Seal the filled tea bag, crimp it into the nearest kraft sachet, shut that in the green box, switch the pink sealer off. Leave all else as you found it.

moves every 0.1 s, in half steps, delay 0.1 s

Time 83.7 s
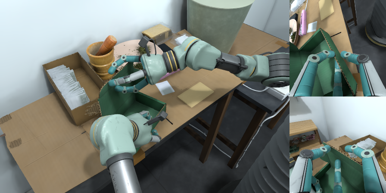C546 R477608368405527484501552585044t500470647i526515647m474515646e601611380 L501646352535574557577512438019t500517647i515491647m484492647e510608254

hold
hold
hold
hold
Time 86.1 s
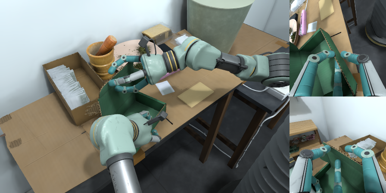C546 R477608368405527484501552585044t500470647i526515647m474515646e601611380 L501646352535574557577512438019t500517647i515491647m484492647e510608254

hold
hold
hold
hold
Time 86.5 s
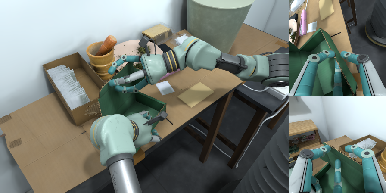C546 R477608368405527484501552585044t500470647i526515647m474515646e601611380 L501646352535574557577512438019t500517647i515491647m484492647e510608254

hold
hold
hold
hold
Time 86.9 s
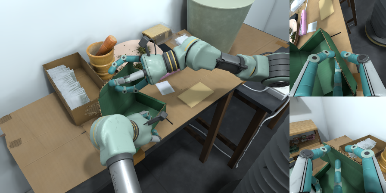C546 R477608368405527484501552585044t500470647i526515647m474515646e601611380 L501646352535574557577512438019t500517647i515491647m484492647e510608254

hold
hold
hold
hold
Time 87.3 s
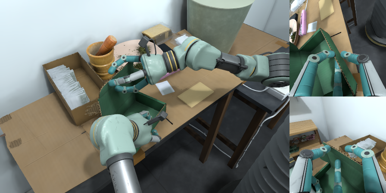C546 R477608368405527484501552585044t500470647i526515647m474515646e601611380 L501646352535574557577512438019t500517647i515491647m484492647e510608254

hold
hold
hold
hold
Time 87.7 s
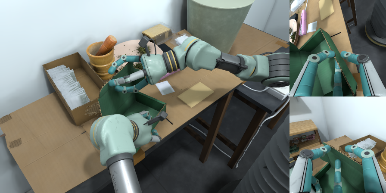C546 R477608368405527484501552585044t500470647i526515647m474515646e601611380 L501646352535574557577512438019t500517647i515491647m484492647e510608254

hold
hold
hold
R504498499504496501500 L502498499494496500500
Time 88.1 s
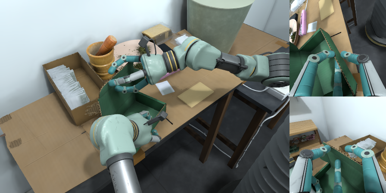C546 R477608368405527484501552585044t500470647i526515647m474515646e601611380 L501646352535574557577512438019t500517647i515491647m484492647e510608254

R504498499508492502500 L501498498485494500500
R506498500512484503500 L499498498477488500500
R508500500515478505500 L496496499471486500500
R510500501517474505500 L496494499471486500500
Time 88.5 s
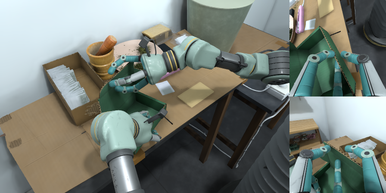C546 R478608368406527481496549587044t500470647i526515647m474515646e602609383 L501646351533578553580507440020t500517647i516491647m485491647e509606256

R511500499517474505500 L496494499477488501500i499500499m502501499
R508498500513478504500 Lt500497499i495503498m506503498
R508496500512484503500 L501496498494496500500t500498500i498501500m501500500
Lt500497499i496502499m504502498
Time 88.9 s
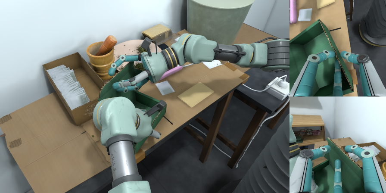C546 R479609368409527470481539590044t500470647i526515647m474515646e602604390 L500646351529585543584498446017t500517646i514492646m487493646e506602259

L502496499500500500500t500500501i501499501m499499501
hold
Lt500499501i500500501m500500501
L502496501t500496498i496502498m504503498
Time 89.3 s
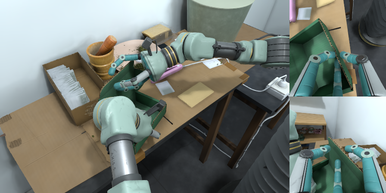C546 R479609368409527467478536591044t500470647i526515647m474515646e602603391 L500646351529586542584498446014t500515647i513493646m488493647e506602260

Lt500498500i499501500m501501500
hold
hold
hold
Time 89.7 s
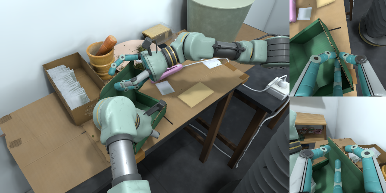C546 R479609368409527467478536590044t500470647i526515647m474515646e602603391 L500646351529586542584498446010t500513647i512493646m489494646e506602260

hold
hold
hold
R506498495
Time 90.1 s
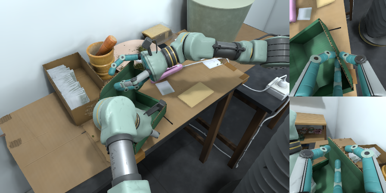C546 R479609368409527467478536590044t500470647i526515647m474515646e602603391 L500646351529586542584498446011t500513647i512493647m489493647e506602260

hold
hold
hold
hold
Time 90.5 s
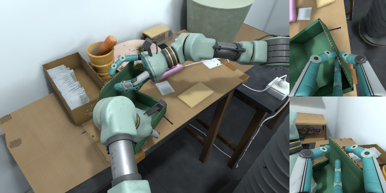C546 R479609368409527467478536590044t500470647i526515647m474515646e602603391 L500646351529586542584498446011t500513647i512493647m489493647e506602260

hold
hold
hold
hold
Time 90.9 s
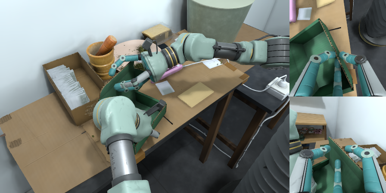C546 R479609368409527467478536590044t500470647i526515647m474515646e602603391 L500646351529586542584498446011t500513647i512493647m489493647e506602260

hold
hold
hold
hold
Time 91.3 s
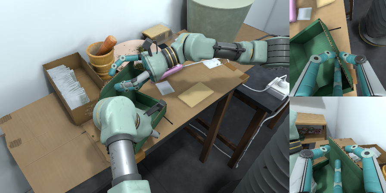C546 R479609368409527467478536590044t500470647i526515647m474515646e602603391 L500646351529586542584498446011t500513647i512493647m489493647e506602260

hold
hold
hold
hold
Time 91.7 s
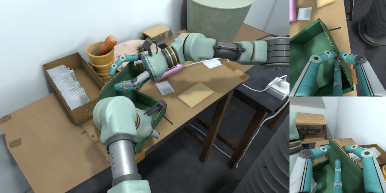C546 R479609368409527467478536590044t500470647i526515647m474515646e602603391 L500646351529586542584498446011t500513647i512493647m489493647e506602260

hold
hold
hold
hold
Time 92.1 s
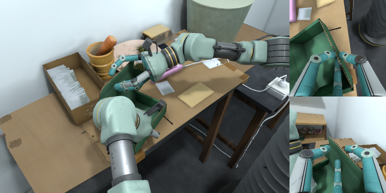C546 R479609368409527467478536590044t500470647i526515647m474515646e602603391 L500646351529586542584498446011t500513647i512493647m489493647e506602260

hold
hold
hold
hold
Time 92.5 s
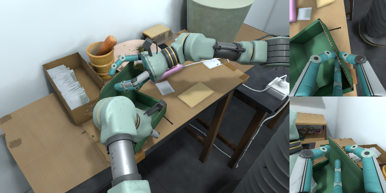C546 R479609368409527467478536590044t500470647i526515647m474515646e602603391 L500646351529586542584498446011t500513647i512493647m489493647e506602260

hold
hold
hold
hold
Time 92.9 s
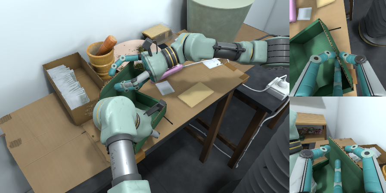C546 R479609368409527467478536590044t500470647i526515647m474515646e602603391 L500646351529586542584498446011t500513647i512493647m489493647e506602260

hold
hold
hold
hold
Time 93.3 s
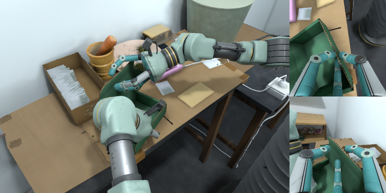C546 R479609368409527467478536590044t500470647i526515647m474515646e602603391 L500646351529586542584498446011t500513647i512493647m489493647e506602260

hold
hold
hold
hold
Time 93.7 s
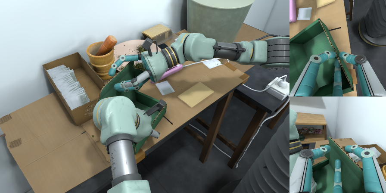C546 R479609368409527467478536590044t500470647i526515647m474515646e602603391 L500646351529586542584498446011t500513647i512493647m489493647e506602260

hold
hold
hold
hold
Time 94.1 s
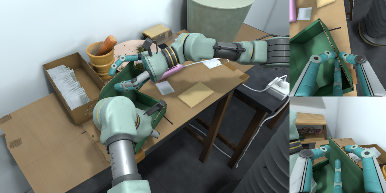C546 R479609368409527467478536590044t500470647i526515647m474515646e602603391 L500646351529586542584498446011t500513647i512493647m489493647e506602260

hold
hold
hold
hold
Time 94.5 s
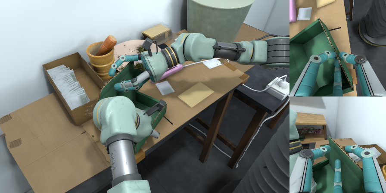C546 R479609368409527467478536590044t500470647i526515647m474515646e602603391 L500646351529586542584498446011t500513647i512493647m489493647e506602260

hold
hold
hold
hold
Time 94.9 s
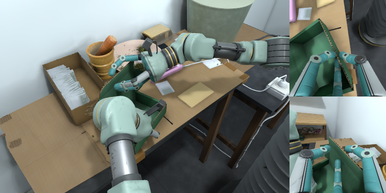C546 R479609368409527467478536590044t500470647i526515647m474515646e602603391 L500646351529586542584498446011t500513647i512493647m489493647e506602260

hold
hold
hold
hold
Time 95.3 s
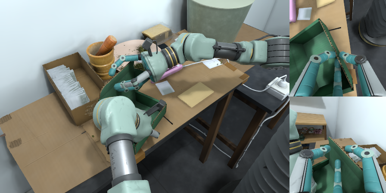C546 R479609368409527467478536590044t500470647i526515647m474515646e602603391 L500646351529586542584498446011t500513647i512493647m489493647e506602260

hold
hold
hold
hold
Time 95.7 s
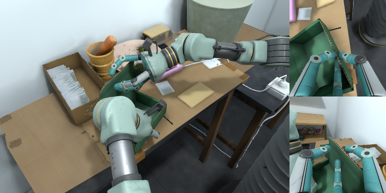C546 R479609368409527467478536590044t500470647i526515647m474515646e602603391 L500646351529586542584498446011t500513647i512493647m489493647e506602260

hold
hold
hold
hold
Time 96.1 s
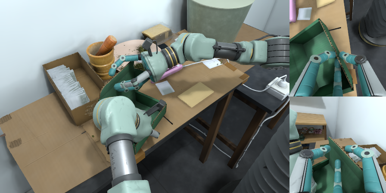C546 R479609368409527467478536590044t500470647i526515647m474515646e602603391 L500646351529586542584498446011t500513647i512493647m489493647e506602260

hold
hold
hold
hold
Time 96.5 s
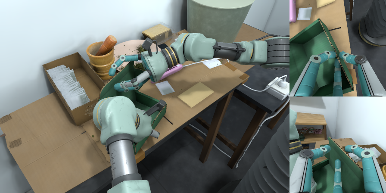C546 R479609368409527467478536590044t500470647i526515647m474515646e602603391 L500646351529586542584498446011t500513647i512493647m489493647e506602260

hold
hold
hold
hold
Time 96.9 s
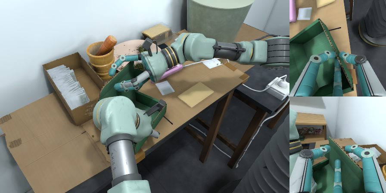C546 R479609368409527467478536590044t500470647i526515647m474515646e602603391 L500646351529586542584498446011t500513647i512493647m489493647e506602260

hold
hold
hold
hold
